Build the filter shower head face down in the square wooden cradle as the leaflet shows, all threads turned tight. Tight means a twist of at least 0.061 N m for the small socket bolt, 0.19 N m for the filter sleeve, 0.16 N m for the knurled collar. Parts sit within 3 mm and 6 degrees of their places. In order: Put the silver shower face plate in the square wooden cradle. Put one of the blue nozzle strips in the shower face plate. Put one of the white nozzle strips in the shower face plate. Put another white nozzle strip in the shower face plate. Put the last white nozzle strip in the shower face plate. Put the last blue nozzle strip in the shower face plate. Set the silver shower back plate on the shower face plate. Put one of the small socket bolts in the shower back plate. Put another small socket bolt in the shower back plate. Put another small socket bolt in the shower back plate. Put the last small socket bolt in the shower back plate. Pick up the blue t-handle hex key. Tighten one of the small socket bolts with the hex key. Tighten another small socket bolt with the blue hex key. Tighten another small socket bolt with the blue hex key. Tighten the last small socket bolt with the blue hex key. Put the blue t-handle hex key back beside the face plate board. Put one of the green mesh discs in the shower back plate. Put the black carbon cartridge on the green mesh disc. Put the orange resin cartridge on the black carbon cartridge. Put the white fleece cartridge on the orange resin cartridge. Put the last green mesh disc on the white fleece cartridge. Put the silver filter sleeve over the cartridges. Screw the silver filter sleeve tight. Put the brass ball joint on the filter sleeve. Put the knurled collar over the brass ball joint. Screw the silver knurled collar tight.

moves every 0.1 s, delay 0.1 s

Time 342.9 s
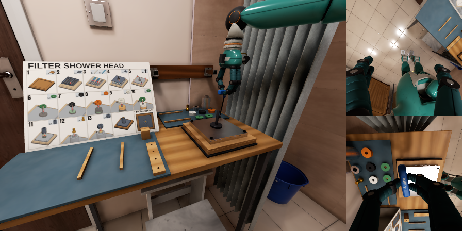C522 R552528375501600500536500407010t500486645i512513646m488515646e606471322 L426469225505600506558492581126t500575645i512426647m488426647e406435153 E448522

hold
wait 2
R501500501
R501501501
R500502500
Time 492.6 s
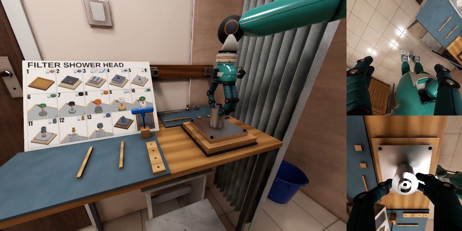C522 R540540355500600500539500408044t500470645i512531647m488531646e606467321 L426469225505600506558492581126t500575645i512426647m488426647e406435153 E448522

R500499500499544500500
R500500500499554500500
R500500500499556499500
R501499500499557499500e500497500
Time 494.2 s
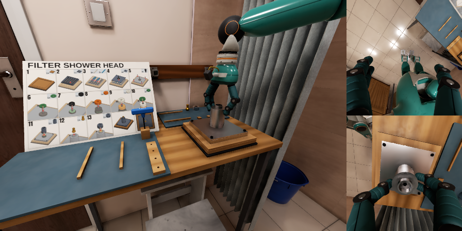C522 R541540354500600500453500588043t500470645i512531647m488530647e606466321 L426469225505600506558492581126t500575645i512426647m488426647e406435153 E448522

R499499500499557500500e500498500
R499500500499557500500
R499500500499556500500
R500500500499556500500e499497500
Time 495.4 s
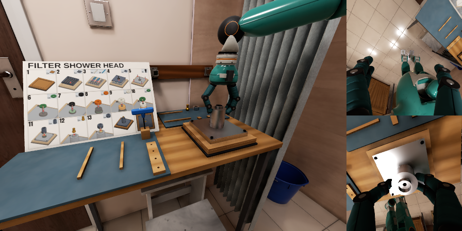C522 R540541354500600501600499510045t500468646i512531647m488530647e606465321 L426469225505600506558492581126t500575645i512426647m488426647e406435153 E448522

Rt500498499i500503500m500503500
R500500500t500497500i500504500m500504500
Rt500497500
hold
R500500500500496500500
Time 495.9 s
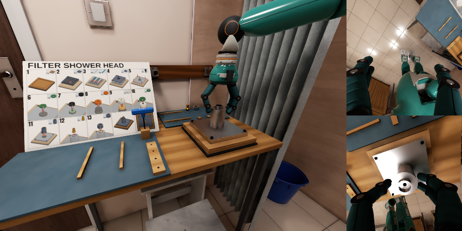C522 R540541354500600501599500510053t500464646i512535647m488535647e606466321 L426469225505600506558492581126t500575645i512426647m488426647e406435153 E448522

R500500500500477500500e500498500
R500500499500457500500
R500500499501447500500
R501501500501444500500i500499500e501500499
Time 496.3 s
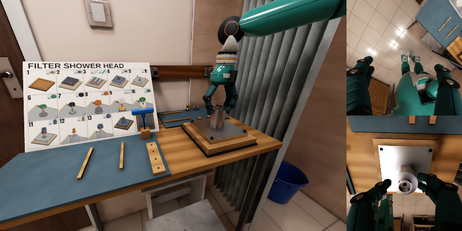C522 R540541354500600500586500550054t500464646i512536647m488535647e606466321 L426470225505600506558492581126t500575645i512426647m488426647e406435153 E448522

R501500500501444500500
R501500500501444500500
R500499500501444501500
R501500500501444500500e500500500
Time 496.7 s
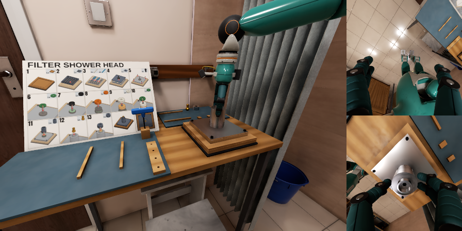C522 R541540354500600500521500598054t500464646i512535647m488535647e606466321 L426469225504600506558492581126t500575645i512426647m488426647e406435153 E448522

R500500501501444500500
R500500501501444500500
R500500500501445500500
R501500500501445500500e500500500
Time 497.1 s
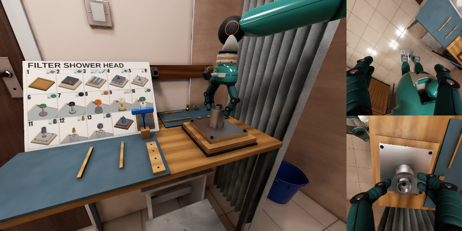C522 R541540354500600500442500581054t500464646i512535647m488535647e606467321 L426469225505600506558492581126t500575645i512426647m488426647e406435153 E448522

R500500501501444500500
R500500501501444500500
R500500500501444500500e500500500
R500500500501444500500
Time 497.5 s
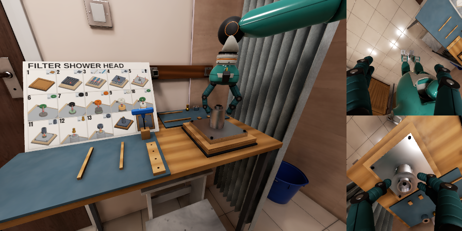C522 R541541355500600500401500513054t500464646i512535647m488535647e606467321 L426469225505600506558492581126t500575645i512426647m488426647e406435153 E448522

R499500500501444500500
R499500501501444500500
R500500501501444500500e500500500
R500500500501444500500
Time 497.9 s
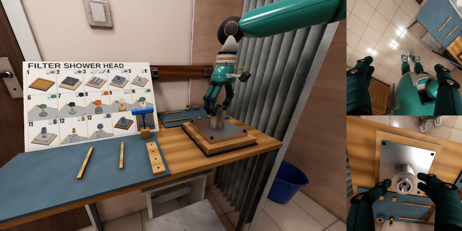C522 R541541355500600500424500435054t500464646i512535647m488535647e606468322 L426469225505600506558492581126t500575645i512426647m488426647e406435153 E448522

R499500500501444500500
R499500500501444500500e500500500
R500500500501445500500
R500500499501448500500
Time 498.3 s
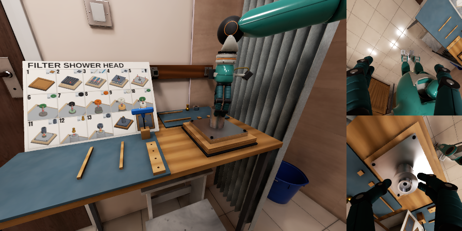C522 R540540355501600500496500400054t500464646i512535647m488535647e606467322 L426469225505600506558492581126t500575645i512426647m488426647e406434153 E448522

R499500500501467501500
R500500500500488500500
R500500500500498500500e498496501
hold
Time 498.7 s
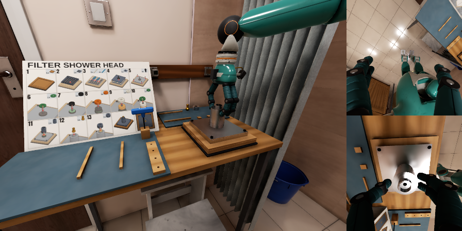C522 R540540355500600500535500406054t500464646i512535647m488535647e606469321 L426469225504600506558492581126t500575645i512426647m488426647e406435153 E448522

hold
Rt500504500i500495500m500496500
Rt500505500m500495500
Rt500505500i500494500m500495500
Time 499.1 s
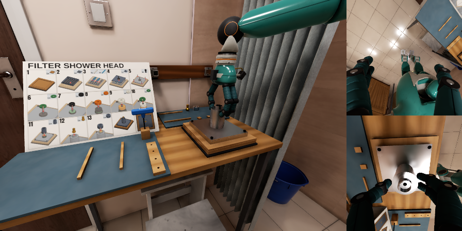C522 R540541355500600500535500406051t500465646i512533647m488534647e606468322 L426469225505600506558492581126t500575645i512426647m488426647e406435153 E448522

Rt500505500i500499500m500495500
Rt500504499i500496499m500497499
Rt500512497i500490497m500491498
Rt500520494i500483496m500485497
Rt500522493i500482495m500483496
R500499500500504500500t500522493i500481495m500483496
R500499500500523500500t500522493
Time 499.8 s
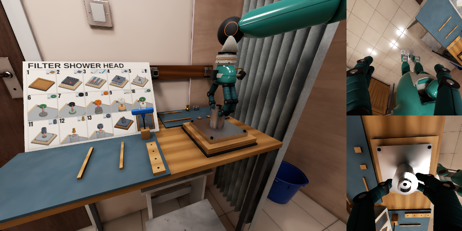C522 R540541355500600500534500406043t500470645i512531646m488530646e606468322 L426469225505600506558492581126t500575645i512426647m488426647e406435153 E448522

R500500500499544500500
R500500500499554500500
R500499500499556500500e499496500
R500499500499556500500
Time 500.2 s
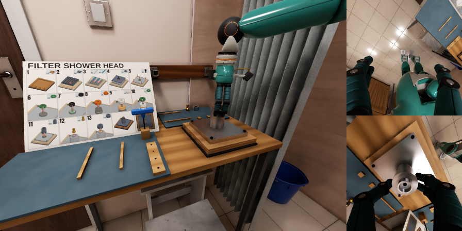C522 R540541355500600501472501404043t500470645i512530646m488530646e606468321 L426469225504600506558492581126t500575645i512426647m488426647e406435153 E448522

R500499500498556500500
R500499500498556500500
R500500500499557500500
R500500500499557500500e499496500
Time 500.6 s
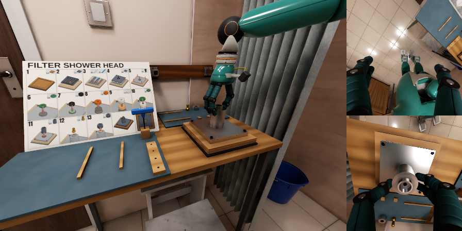C522 R541541355500600500410500456043t500470645i512530647m488530646e606467321 L426469225504600506558492581126t500575645i512426647m488426647e406435153 E448522

R500499500498556500500
R499499500498556500500
R499499500499556500500
R499499500499556500500
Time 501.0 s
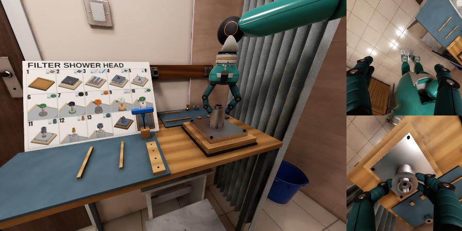C522 R541541354501600499407501537043t500470645i512530647m488530646e606466322 L426469225505600506558492581126t500575645i512426647m488426647e406435153 E448522

R499499500499557500500e500499500
R499500500499557500500
R500500500499556500500
R500499501499556500500e501498499
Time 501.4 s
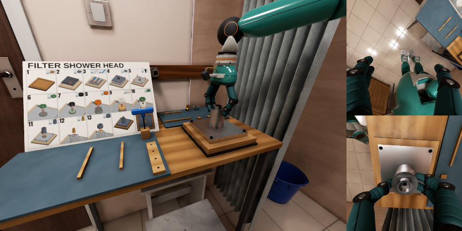C522 R540541354500600499465501594043t500470645i512530647m488530646e605466322 L426469225504600506558492581126t500575645i512426647m488426647e406435153 E448522

R499499501499557500500
R500500501499557500500
R500500501499556500500
R500500501499556500500e499497500
